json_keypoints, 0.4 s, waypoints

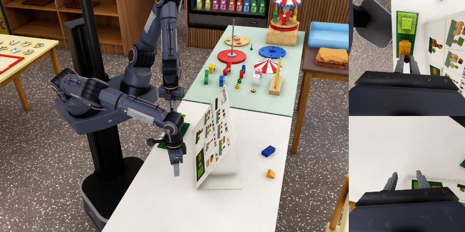R 636 -36 135, 0 0 -100, -88 47 0, 52. L 352 168 180, 0 0 -100, 85 53 0, 15. Base. Camera 1469 -619 1118, -66 47 -58, 61 79 -5
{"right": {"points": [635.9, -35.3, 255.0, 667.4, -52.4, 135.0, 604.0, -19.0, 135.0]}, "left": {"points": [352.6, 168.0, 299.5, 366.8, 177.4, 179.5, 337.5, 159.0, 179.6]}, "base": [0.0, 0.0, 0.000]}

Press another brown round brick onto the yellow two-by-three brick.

{"right": {"points": [636.2, -35.3, 254.9, 667.7, -52.3, 134.9, 604.3, -18.9, 134.9]}, "left": {"points": [352.7, 168.4, 293.4, 360.7, 173.9, 173.3, 343.7, 163.3, 173.4]}}
